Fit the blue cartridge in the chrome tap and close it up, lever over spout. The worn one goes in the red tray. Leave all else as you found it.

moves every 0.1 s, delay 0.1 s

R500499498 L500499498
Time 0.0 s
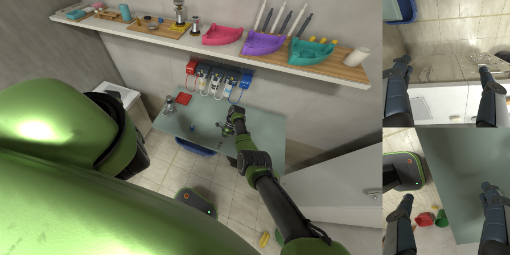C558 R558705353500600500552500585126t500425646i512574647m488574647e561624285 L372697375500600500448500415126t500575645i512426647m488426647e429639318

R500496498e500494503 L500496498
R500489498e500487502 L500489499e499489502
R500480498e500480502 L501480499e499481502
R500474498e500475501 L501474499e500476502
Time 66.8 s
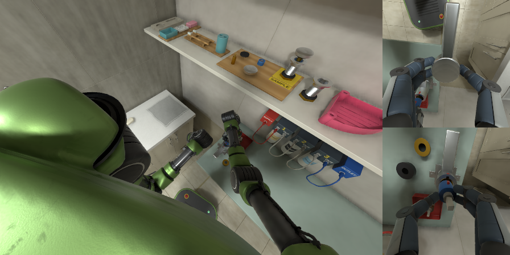C558 R567706351495600503416495554024t500480644i512521646m488522646e555637273 L505698332504600496432506573041t500530645i512471646m488473646e452658264

R500503498503500502500t500535481i500468484m500467484
R500508497504500503500
R501512496504500502500
R500513497
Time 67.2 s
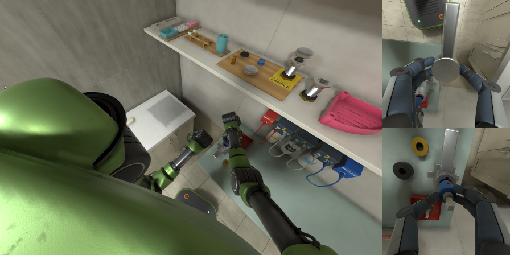C558 R567709350493600506416491554024t500480644i512521646m488522646e555639270 L505698332504600496432506573041t500530645i512471646m488473646e452658264

R500513498
R500514498
R501515498
R501515498i500467484m500466483
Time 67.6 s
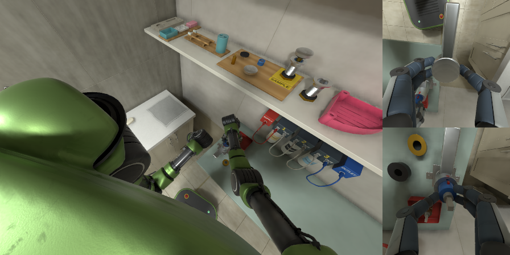C558 R567713350493599507416490554024t500480644i512521646m488522646e555639271 L505698332504600496432506573041t500530645i512471646m488473646e453658264

R500514498
R500513498
R500510498
R500508498
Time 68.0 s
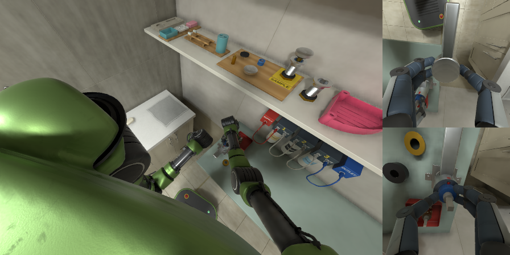C558 R567716351493599507416490554024t500480644i512521646m488522646e555638272 L505698332504600496432506573041t500530645i512471646m488473646e453658264

hold
Rt500537478i500469485m500468485
R501508498
hold
hold
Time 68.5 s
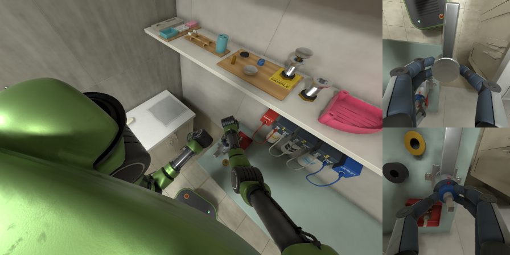C558 R568717351493599508416490554024t500481643i512522646m488522646e556637273 L506698332504600496432506573041t500530645i512471646m488473646e453658265

R500503498
R500500498
R500499498
R500498498
R500498498500500500500
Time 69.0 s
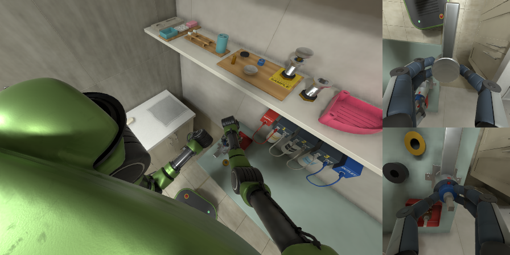C558 R567716350493599507416490554024t500481643i512522646m488522646e555638272 L505698332504600496432506573041t500530645i512471646m488473646e453658264

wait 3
R500499499t500529485i500475490m500475490
R500500498500499500500t500510497i500491498m500491498 Lt500474491i500522493m500519495
R500500498500500500500t500499500i500501500m500501500
R500500498t500498500i500502500m500502500
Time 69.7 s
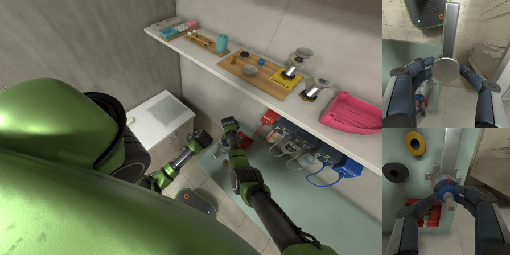C558 R567716350492599507416490553027t500479644i512523646m488523647e555638272 L505698332504600496432506573041t500530645i512471646m488472646e452658264

Rt500497500i500503500m500503500
R500498499500498500500t500497500i500503500m500503500
R500488499500490499500t500486501i500513500m500512500
R500477499500482499500t500483501i500515500m500515500
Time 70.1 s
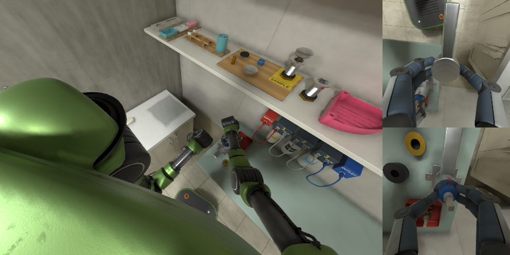C558 R567716350492599507415490552033t500476644i512526646m488527647e555638271 L505698332504600496432506573041t500530645i512471646m488473646e452658264

R500467499500473499500m500512500
R500462497500467499500t500492501
R500472491500463498500
R500487484500462498500
